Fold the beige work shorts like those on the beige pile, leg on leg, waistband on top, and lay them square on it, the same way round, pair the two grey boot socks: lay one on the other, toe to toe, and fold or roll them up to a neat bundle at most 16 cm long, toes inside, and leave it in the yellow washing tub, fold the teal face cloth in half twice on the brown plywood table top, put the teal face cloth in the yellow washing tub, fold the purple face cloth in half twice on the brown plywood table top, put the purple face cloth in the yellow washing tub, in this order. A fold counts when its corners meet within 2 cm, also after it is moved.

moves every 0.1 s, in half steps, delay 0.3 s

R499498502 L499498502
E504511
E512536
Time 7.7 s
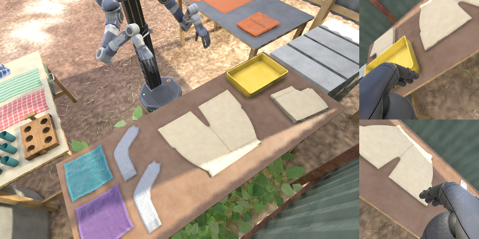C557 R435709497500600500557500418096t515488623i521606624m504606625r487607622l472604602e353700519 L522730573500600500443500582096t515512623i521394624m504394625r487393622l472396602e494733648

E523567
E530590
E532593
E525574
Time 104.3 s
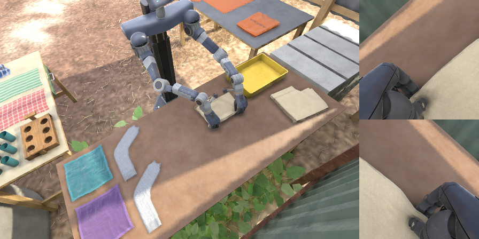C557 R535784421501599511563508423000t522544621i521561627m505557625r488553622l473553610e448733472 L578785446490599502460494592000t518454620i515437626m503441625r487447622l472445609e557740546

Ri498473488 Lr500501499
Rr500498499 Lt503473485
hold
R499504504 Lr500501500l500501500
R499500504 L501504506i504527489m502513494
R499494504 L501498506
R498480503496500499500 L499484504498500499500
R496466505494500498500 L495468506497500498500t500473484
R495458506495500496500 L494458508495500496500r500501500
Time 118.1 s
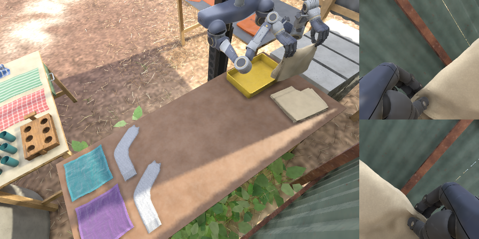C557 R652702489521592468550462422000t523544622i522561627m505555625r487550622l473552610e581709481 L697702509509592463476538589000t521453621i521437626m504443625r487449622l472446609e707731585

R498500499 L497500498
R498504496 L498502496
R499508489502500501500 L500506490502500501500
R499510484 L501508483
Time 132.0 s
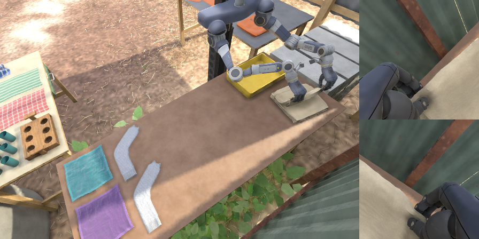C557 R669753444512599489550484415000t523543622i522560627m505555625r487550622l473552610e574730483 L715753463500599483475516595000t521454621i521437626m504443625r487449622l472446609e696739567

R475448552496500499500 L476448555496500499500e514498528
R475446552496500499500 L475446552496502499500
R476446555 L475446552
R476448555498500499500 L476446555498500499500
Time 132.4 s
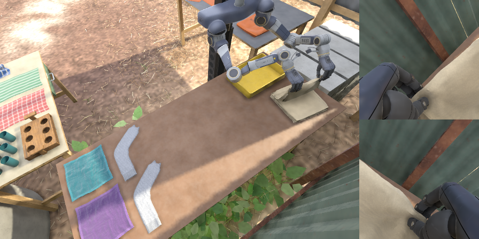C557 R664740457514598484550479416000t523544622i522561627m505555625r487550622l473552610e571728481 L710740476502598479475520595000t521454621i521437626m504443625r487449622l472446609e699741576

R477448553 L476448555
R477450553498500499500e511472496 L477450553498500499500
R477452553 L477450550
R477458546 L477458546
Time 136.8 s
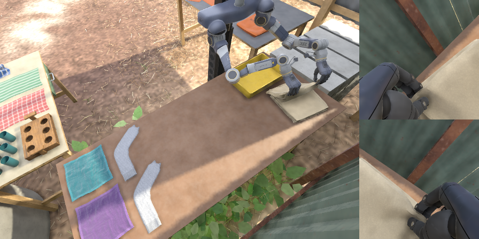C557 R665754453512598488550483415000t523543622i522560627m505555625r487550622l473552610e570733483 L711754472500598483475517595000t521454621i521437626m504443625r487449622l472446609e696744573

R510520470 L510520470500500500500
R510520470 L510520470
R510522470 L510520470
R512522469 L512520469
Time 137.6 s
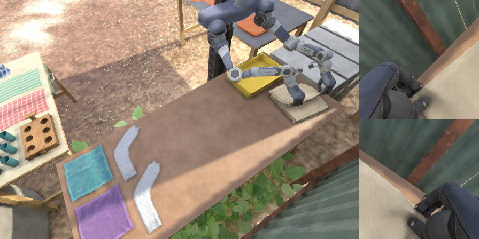C557 R671763440512599489551484415000t523543622i522560627m505555625r487550622l473552610e574732484 L717763458499599483475516596000t521454621i521437626m504443625r487449622l472446609e694740564

R510520470 L510520470
R509520472 L509518472
R508520476 L508518476
R506514479 L507514480
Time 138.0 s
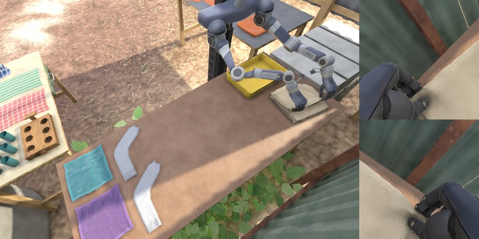C557 R674769433512599489551484415000t523544622i522560627m505555625r487550622l473552610e579731485 L720769452499599483475516596000t521454621i521437626m504443625r487449622l472446609e691737558

R504510485 L505510484
R502506491 L502506491
R501504496 L500502497
L500500500
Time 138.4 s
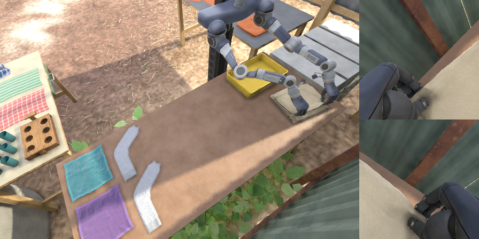C557 R676773427512599489551484415000t523544622i522560627m505555625r487550622l473552610e583729487 L722773446499599483475516596000t521454621i521437626m504443625r487449622l472446609e688733551

hold
hold
hold
hold
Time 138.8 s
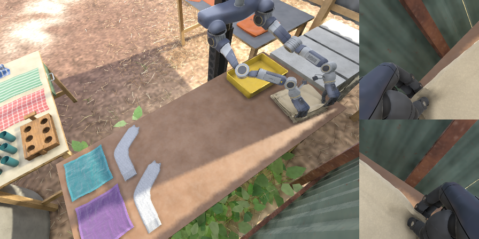C557 R677774425513599489550484415000t523544622i522560627m505555625r487550622l473552610e585729488 L723774444499599483475516596000t521454621i521437626m504443625r487449622l472446609e687730549

hold
hold
L496498505
hold
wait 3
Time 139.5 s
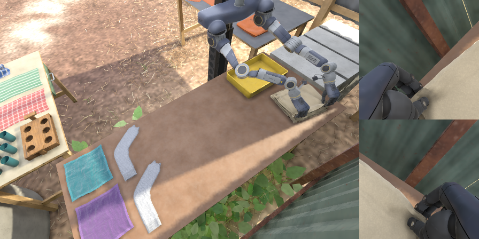C557 R677774425513599489550484415000t523544622i522560627m505555625r487550622l473552610e585729488 L723774444499599483475516596000t521454621i521437626m504443625r487449622l472446609e687731549

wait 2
L499498502
R498500499t497528485i498475489m499491495r500501500l500501500 L500498500t499476487i498525490m500510495r500499500
R498500496t494513495i498485494m499497498r500505500l499505500 L500498497t496492496i499515495m500504498r500495500l500495500
R498498496t493494502i501497498m499504500r500511500l500507500 L500498497t495509502i502504498m500497499r500492500l500491500
R498498496t494490502i503499498m500505500r501508499l500507500 Lt495514503i504503499m500496500r500491500l501493500
R500498497t492485502i502504499m500509500r501509500l500508500 L498496499t494518503i502497499m500492500r500491500l500492500
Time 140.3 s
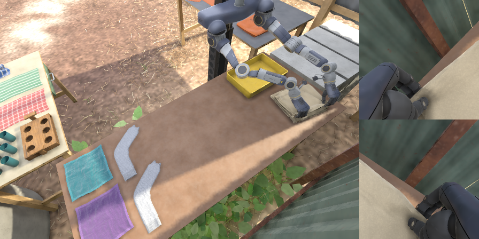C557 R677774425513599489551484415000t521543622i518560627m504555625r487552622l472553609e586728488 L723774443499599483475516596000t520454621i516437626m504443625r487447622l472445609e687730548

R498498499t494490501i501502499m500505500r500503500 Lt496513502i501497500m500495501r500495500l500495500
R497498500t495487500i501508499m500506500r500507500l501508500 Lt497513500i501493500m500494500r500494500l500493500
R497498500i500504500l500507500 L498498503t500504500i500496500m500497500
Rt498492499r500504500 Lt501499500
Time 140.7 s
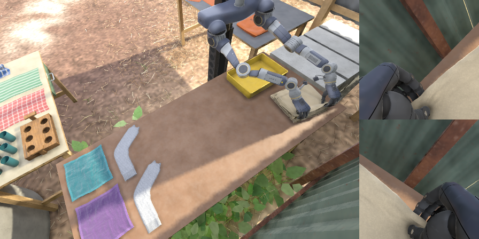C557 R678774424513599489550484415016t516531624i521562625m504563625r488562622l472562609e587728488 L724774443499599483475516596018t515470624i521437625m504436625r487437622l472436609e686729547

Rt500493499i499503500m500503500r500504500l500505500 Lt502499500i499497500m500497500r500496500l500497500
Ri500502500m500503500 Lr500497500l500497500
Rt501497500
Rt501500501 Lt500501500
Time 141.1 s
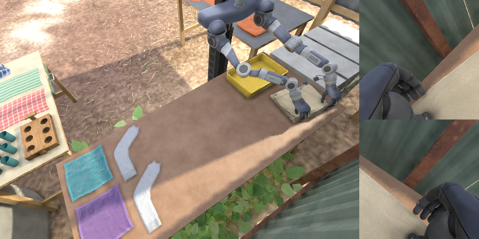C557 R678774423513599489550484415032t512521624i521568625m504568625r488568622l472570610e587727489 L724774442499599483475516596028t515475625i521432625m504432625r487432622l472430609e686728547

Rt501501501
Rt501502501
Rt501502500
Rt501503500 L496498502
R496496502t501501500i500502500m500501500r500502500l500501500 L496496502t500502500i500499500m500499500r500499500l500499500
R496494502 L495492504
R496490502i500502500m500502500r500502500l500502500 L496488505t500502500i500498500m500498500r500498500l500498500
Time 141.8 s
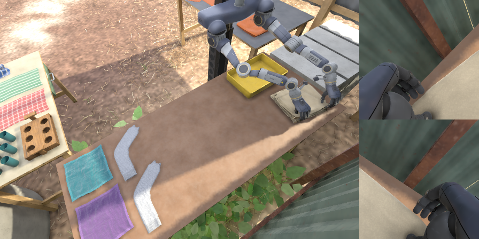C557 R678774423513599489550484415034t514521624i521569625m504570625r488570621l473572610e587727489 L724774442499599483475516596031t515476624i521430625m504430625r487430622l472428609e686728547

R496482505 L497482508
R495474506t500498500i500502500m500502500r500502500l500502500 L497476508t500502500i500498500m500498500r500498500l500498500
R495468506 L495472506
R495468506t500498500i500502500m500502500r500502500l500502500 L494468508t500502500i500498500m500498500r500498500l500498500
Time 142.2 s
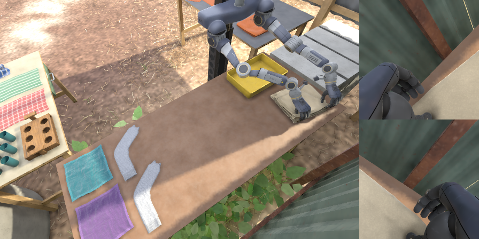C557 R677773423513599489550484415035t515522624i521571625m504571625r488572621l473574610e587727488 L724773442499599483475516596034t515478624i521428625m504428625r487428622l472426609e686728547

R497470508 L494468508
R494474508e499484492 L493474510
R491478511503500502500e496486495 L490476513503500500500
R489480517506500502500 L487480517506500502500
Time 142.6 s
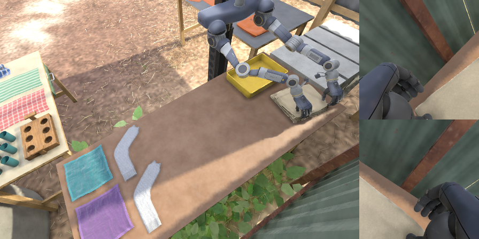C557 R677768424513599489550484415038t515520624i521573625m504573625r488574622l473576610e586726487 L724768443500599483475516596038t515479624i521427625m504427625r487426622l472424609e688728548

R488480526508500503500 L480480523508500503500e513496510
R484480531508498503500 L476480527508500503500
R479482537506498502500 L472482534505502504500
R477484543506500502500 L468484538505502504500
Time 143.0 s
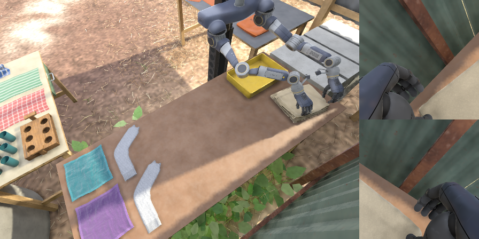C557 R676763427512599491550486415040t515520624i522574625m504574625r488575622l473576610e584724485 L722763446499599485475514596039t515480624i521426625m504426625r487425622l472424609e690728550

R476486545508500503500 L466484542508500503500
R476488545508498503500 L464486543508500503500
R476490545508498503500e479506494 L466490542508502503500
R477492543508500503500e481504495 L467492540508502503500
